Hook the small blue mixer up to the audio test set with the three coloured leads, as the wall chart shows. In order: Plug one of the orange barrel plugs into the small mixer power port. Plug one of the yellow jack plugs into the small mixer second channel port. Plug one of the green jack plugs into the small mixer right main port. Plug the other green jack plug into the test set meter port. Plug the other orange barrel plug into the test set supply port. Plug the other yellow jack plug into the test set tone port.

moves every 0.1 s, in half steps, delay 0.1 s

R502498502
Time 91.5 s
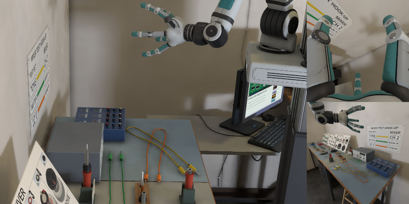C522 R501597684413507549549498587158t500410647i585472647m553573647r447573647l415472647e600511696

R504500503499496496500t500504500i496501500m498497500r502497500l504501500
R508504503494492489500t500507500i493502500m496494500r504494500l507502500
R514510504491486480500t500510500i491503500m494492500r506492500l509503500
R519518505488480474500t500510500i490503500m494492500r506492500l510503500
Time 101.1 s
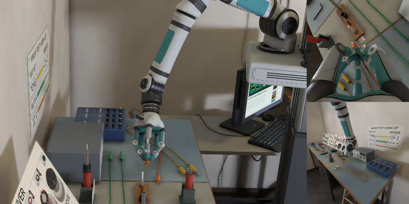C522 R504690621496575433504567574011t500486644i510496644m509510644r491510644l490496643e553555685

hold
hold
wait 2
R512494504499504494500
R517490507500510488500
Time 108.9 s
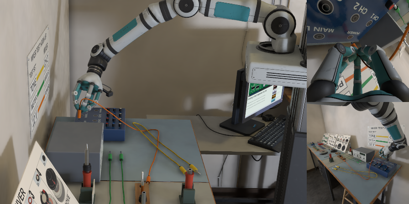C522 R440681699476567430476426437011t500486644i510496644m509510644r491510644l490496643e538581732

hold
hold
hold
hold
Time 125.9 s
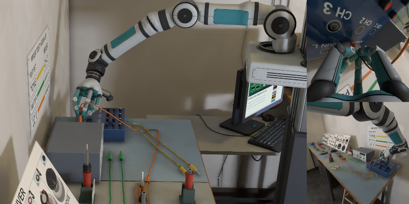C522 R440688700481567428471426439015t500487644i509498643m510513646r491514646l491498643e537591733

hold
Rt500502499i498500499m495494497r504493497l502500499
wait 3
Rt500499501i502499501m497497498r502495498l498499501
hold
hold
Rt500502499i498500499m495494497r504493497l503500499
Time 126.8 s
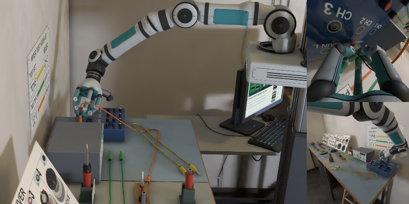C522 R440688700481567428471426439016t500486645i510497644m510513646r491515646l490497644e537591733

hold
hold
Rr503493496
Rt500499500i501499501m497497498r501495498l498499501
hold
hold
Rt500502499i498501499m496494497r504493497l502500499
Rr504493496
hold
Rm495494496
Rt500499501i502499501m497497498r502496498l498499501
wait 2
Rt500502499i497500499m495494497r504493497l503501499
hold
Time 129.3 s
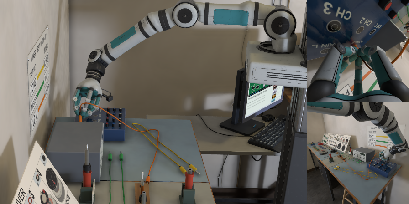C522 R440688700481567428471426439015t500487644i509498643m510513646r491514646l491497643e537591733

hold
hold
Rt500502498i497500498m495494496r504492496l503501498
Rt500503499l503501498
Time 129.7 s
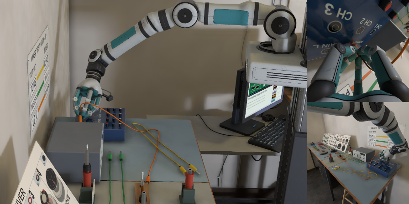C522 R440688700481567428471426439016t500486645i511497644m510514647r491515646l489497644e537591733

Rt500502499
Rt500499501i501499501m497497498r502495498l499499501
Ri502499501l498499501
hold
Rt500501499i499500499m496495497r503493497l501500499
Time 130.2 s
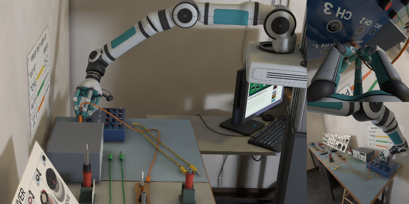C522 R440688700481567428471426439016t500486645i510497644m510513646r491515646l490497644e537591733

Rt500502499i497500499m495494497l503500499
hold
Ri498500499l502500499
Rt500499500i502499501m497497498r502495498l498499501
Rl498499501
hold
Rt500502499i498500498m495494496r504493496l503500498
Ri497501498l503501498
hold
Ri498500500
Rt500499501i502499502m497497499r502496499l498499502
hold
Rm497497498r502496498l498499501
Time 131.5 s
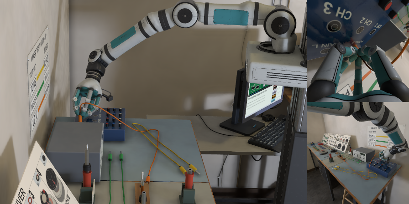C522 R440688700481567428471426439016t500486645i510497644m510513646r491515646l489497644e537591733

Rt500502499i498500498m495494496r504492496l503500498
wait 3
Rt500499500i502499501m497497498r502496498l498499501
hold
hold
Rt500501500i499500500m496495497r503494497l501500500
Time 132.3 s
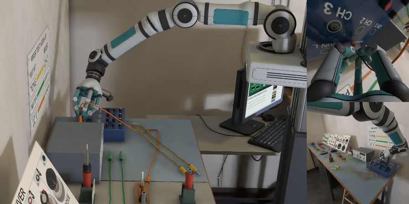C522 R440688700481567428471426439016t500486645i510497643m510513646r491515646l490497644e537591733

Rt500502499i497500499m495494496r504492496l503500498
Rl503500498
Rl502500499
Rt500499501i502499502m497497499r502495499l498499502
hold
Ri502499501
Rt500502498i498500498m495494496r504492496l503500498
Rt500503498i497501498
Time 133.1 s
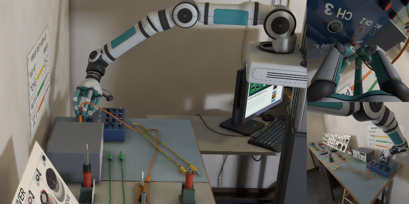C522 R440688700481567428471426439016t500486645i511497644m510514646r491515647l490497644e537591733

Rt500502499
Rt500500501i500500501m496496497r502494497l499500500
Rt500499501i502499501m497497498r502496498l498499501
hold
Rt500502499i498500499m495494497r504493497l502500500
Rl503500499
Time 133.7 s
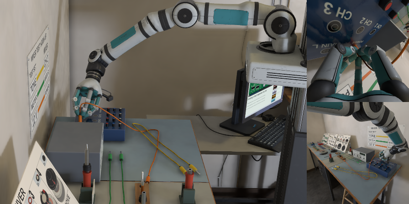C522 R440688700481567428471426439015t500487645i509497643m510513646r491515646l491497644e537591733

hold
Rt500500499i500499500m496496497r502494497l500499500
Rt500499500i502499501m497497498r502496498l498499501
hold
Ri500499500m497496498r502495498l500499500
Rt500502499i497500498m495494496r504493496l503501498
hold
Ri498501499l502501499
Rt500499500i502499501m497497498r502495498l498499501
Rt500499501
hold
Rt500502499i498501499m495494497r504493497l502500499
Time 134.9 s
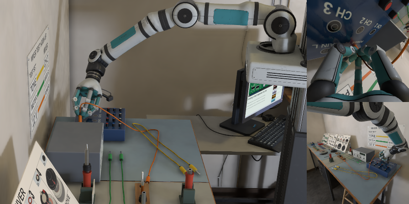C522 R440688700481567428471426439016t500486645i510497644m510513646r491515646l490497644e537591733

R506508499i497501499
hold
hold
Rt500499501i502499501m497497498r502496498l498499501
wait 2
Rt500502499i498500499m495494497r504493497l503500499
hold
Rl503501499
Rt500499500i501499501m497496498r502495498l499499501
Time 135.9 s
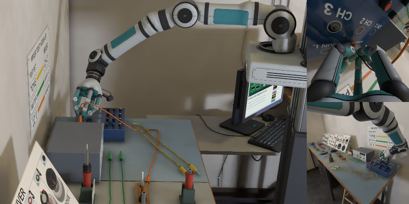C522 R440688700481567428471426439016t500486645i510497644m510513646r491515646l490497644e537591733

R504506499m497497498l498499501
R504502499
R505498497t500499500i502499500m498498498r501496498l498499500
R504496499t500499501i504499501m499500499r500498499l496499501
R504494501t500494501i509497502m503504500r497503500l492497502
R504494503t500496501i506498502m502503501r499502500l494498502
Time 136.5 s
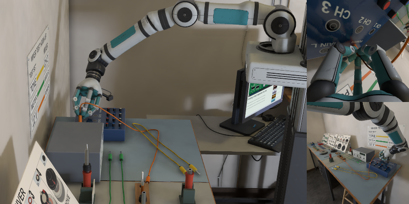C522 R440687700482567429470427439016t500484645i513496645m509512645r490513646l487496645e537590733

R505492509t500495501i507498502m503506502r497505501l493498502
R508488515t500494501i507498501m504507501r496506501l492498501
R512462516498502498500t500494501i507498501
R514426512499506496500t500495500i505498500l495498500
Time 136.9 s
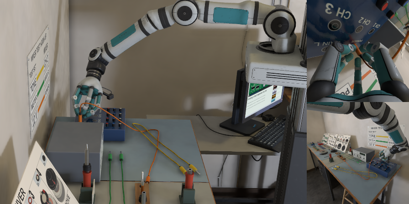C522 R441685702482568429470427439029t500477647i521493647m513518646r486519647l479493647e538585734

R526402502498512490500
R542394490495518483500
R561402475492526474500
R579420460489532466500
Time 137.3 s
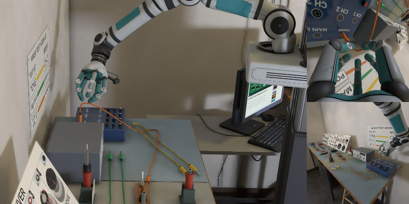C522 R448665701480567429456429445036t500474647i525492647m515521646r485521647l475492647e544559732

R596444444488532460500
R605468436489532456500
R608490432491530454500
R608504428491526454500
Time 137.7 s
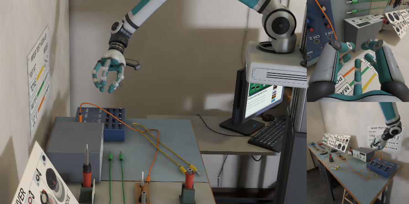C522 R469654688482567428424444466036t500474647i525492647m515521646r485521647l475492647e555540726

R605516427493524456500
R602526429496522459500
R602532429500518460500
R600538429502516460500
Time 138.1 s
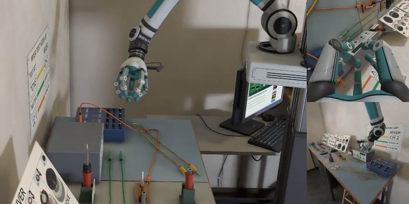C522 R492659672491569428405471484036t500474647i525492647m515521646r485521647l475492647e559534717

R598544430502514462500
R596546432503512466500
R594550432507508469500
R592556431509504469500
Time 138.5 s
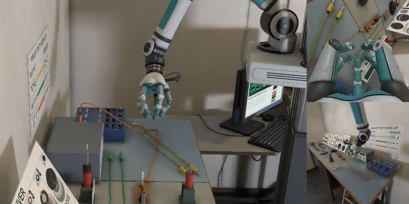C522 R514669656503572431400499495036t500474647i525492647m515521646r485521647l475492647e559535707

R585558438508500475500
R575554447505492483500
R559546457504488488500
R543540468503490492500
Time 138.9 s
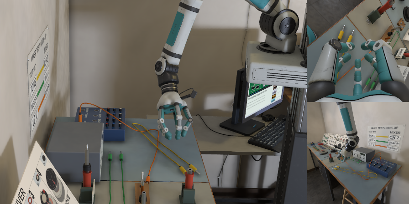C522 R531682642518574435402517493036t500474647i525492647m515521646r485521647l475492647e557542695

R530532478501492494500
R520524489
R511514496500498498500
hold
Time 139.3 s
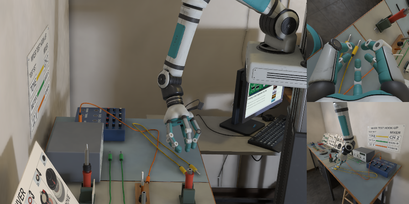C522 R537689638524574437403521488036t500474647i525492647m515521646r485521647l475492647e555547691

R502500502
R502498502
hold
R502502500
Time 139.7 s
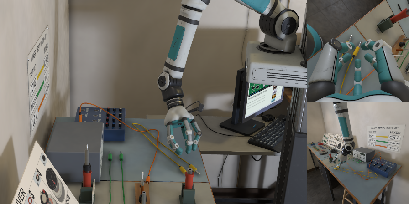C522 R537690638524574437403521488036t500474647i525492647m515521646r485521647l475492647e555547691

R500510498
R497518493502500502500
R496524489504500503500
R494528487
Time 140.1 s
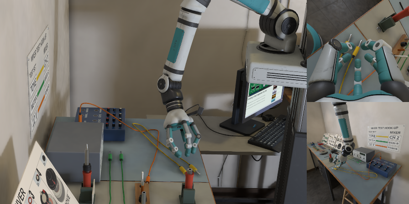C522 R536694636523575438403520488036t500474647i525492647m515521646r485521647l475492647e554551689

R494530489502500500500
R497528493
R501522496502500502500
R500516498
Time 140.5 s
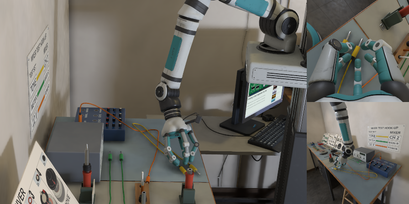C522 R535700634523576440403520488036t500474647i525492647m515521646r485521647l475492647e552556686

R500510500
R502506502t500501500r501499500
R501504504t500504499i495502498m497496498r504495498l505502498
R501502504t500501500i499501500m500499500r501498500l501501500
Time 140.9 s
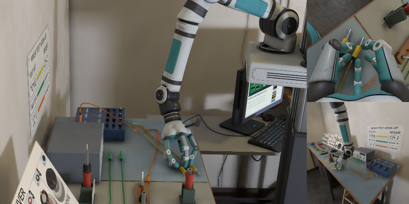C522 R535702634523576440403520488034t500475646i524492646m515521646r486520647l476492646e551558686

R501502504t500504500i496501500m498497500r502497500l504501500
R501502504t500504501i497501501m499498501r502497501l503501501
R501500504i496501500m498497500r502497500l504501500
R499500504t500505500i495502500m497496500r503497500l504502500
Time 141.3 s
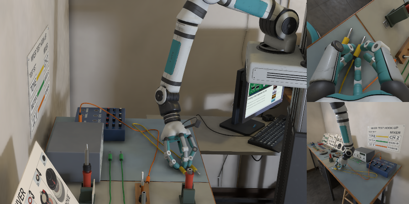C522 R535703635523576440403520488026t500479647i520493647m513518646r488516647l480493647e551559686

R501502504m497496500l504501500
R501502504t500504498i496501498m497497498r503495498l504501498
R501502504498500500500t500506497i492502496m496494496r505492496l507502496
Rt500505498i494502497m497495497l506502497
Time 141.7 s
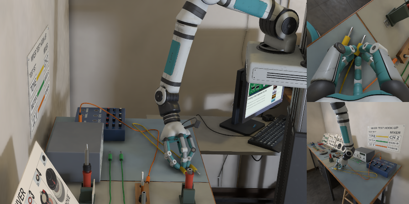C522 R534704635523576439403520488015t500485645i515495645m509513645r492513646l485494645e550560687

R502500502496500499500i495502498m498496498l505503498
R502500502i498501499m499499500r501496498l503503499
R502500502498500498500m499499499r501496498l503503498
R502498502t500501499i498501499m498498499r502495498l503503498
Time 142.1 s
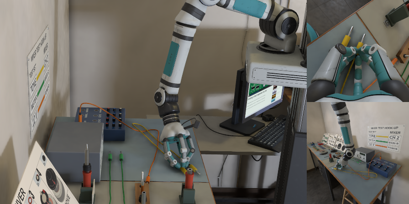C522 R534704635524575438403521488010t500487645i512496644m508511644r494511645l487494645e549561687

R502498502498500500500t500502499
hold
hold
hold
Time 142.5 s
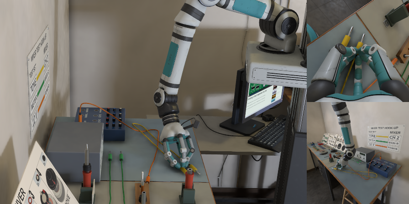C522 R534704635524574437403521488009t500488644i511497643m508510644r494511645l487494644e549561688

R502490502l503503498
R502482502
R504470501
R504458501
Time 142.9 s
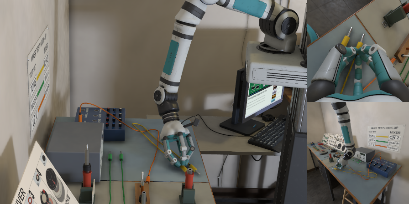C522 R534701635524574437403521488009t500488644i511497643m508510644r494511645l487494644e550558688

R502450500
R502450500
R502458500
R502470502
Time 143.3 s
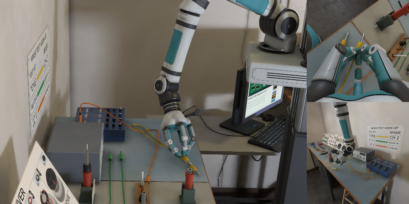C522 R534691635524574437403521488009t500488644i511497643m508510644r494511645l487494644e554550690

R502484502
hold
hold
hold
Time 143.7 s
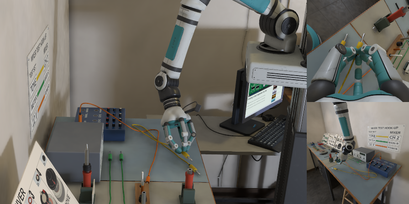C522 R534689635524574437403521488009t500488644i511497643m508510644r494511645l487494644e555548690

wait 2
R497490506499494506500
R492482511498488512500
R483476518497482520500
R476474525496476526500
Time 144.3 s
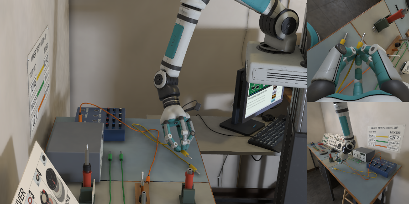C522 R533687637523575438403515481009t500488644i511497643m508510644r494511645l487494644e556546692

R466468533495472530500
R457464540497468534500
R453462543496466536500
R450462545494466536500
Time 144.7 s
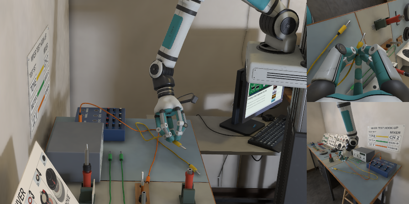C522 R524680644518578441409491460009t500488644i511497643m508510644r494511645l487494644e558540698

R450464547494466536500
R448464549496466536500
R448466549496466536500
R448466550494466536500
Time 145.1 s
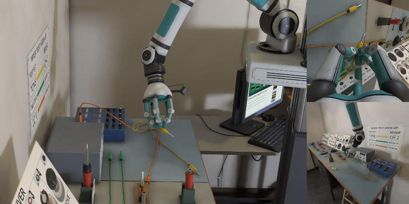C522 R512672655512580442429466439009t500488644i511497643m508510644r494511645l487494644e559536705

R448468550495466534500
R446468550496466536500
R445470552496466536500
R445472552494466536500
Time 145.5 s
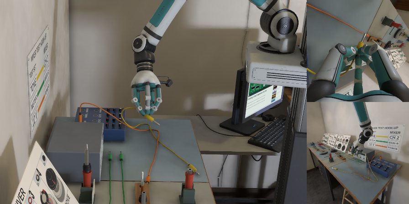C522 R499666666506581441459448425009t500488644i511497643m508510644r494511645l488493644e558535712

R445474552494466536500
R446476550494466536500
R446478550496466536500
R445482552496466536500
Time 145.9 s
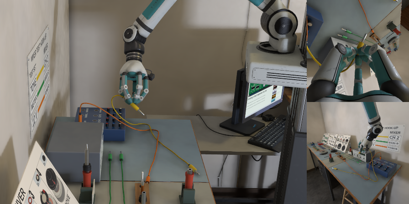C522 R486661677500579439495439421009t500488644i511497643m508510644r494511645l487493644e556537719

R445484552494466536500
R448488550494466536500
R448492550494466536500
R448496549494466536500
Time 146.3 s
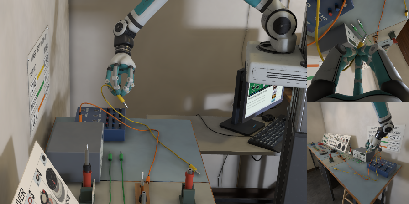C522 R474658688496576435532440427009t500488644i511497643m508510644r494511645l487493644e552543725

R450502549494466536500
R452508547494466536500
R452518545494468538500
R457528542494468536500
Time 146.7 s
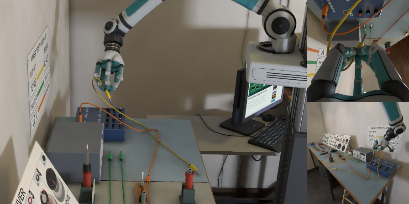C522 R462659698494572431565450443009t500488644i511497643m508510644r494511645l487493644e546554732

R464538535495470532500
R473546528496474528500
R483548518497482522500
R492544511498490514500
